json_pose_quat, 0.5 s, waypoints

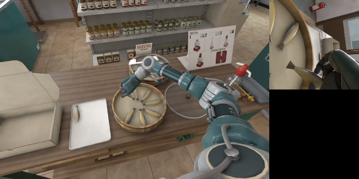R 568 -217 915, 47 26 -84, -47 88 0, 12, tips 17 28 107, 17 65 108, 6 45 63, -10 43 56, -22 41 51. Base. Camera 122 -42 1497, 58 -30 -76, -47 -88 0
{"arm": {"position": [0.568, -0.217, 0.915], "rotation": [0.270, -0.232, 0.932, 0.070], "gripper": 0.012, "thumb": [0.017, 0.028, 0.107], "index": [0.017, 0.065, 0.108], "middle": [0.006, 0.045, 0.063], "ring": [-0.010, 0.043, 0.056], "little": [-0.022, 0.041, 0.051]}, "base": [0.000, 0.000, 0.000]}

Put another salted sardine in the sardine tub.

{"arm": {"position": [0.571, -0.216, 0.853], "rotation": [0.251, -0.250, 0.933, 0.068], "gripper": 0.000, "thumb": [0.017, 0.030, 0.106], "index": [0.018, 0.061, 0.107], "middle": [0.006, 0.045, 0.065], "ring": [-0.011, 0.043, 0.058], "little": [-0.021, 0.042, 0.052]}}
